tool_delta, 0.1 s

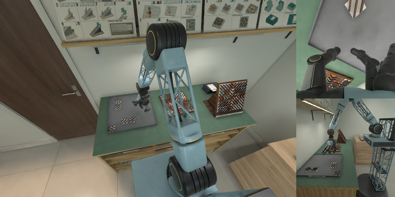R -41 820 633, 0 100 0, -68 0 73, 30, tips 0 -28 176, 30 125 157, 0 25 178, -30 124 157. Base. Head -14 47. Camera 920, 0 73 68, 100 0 0

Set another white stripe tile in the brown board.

R556515509500500503500t500500500i500500500m500500500r500500500 B500500500
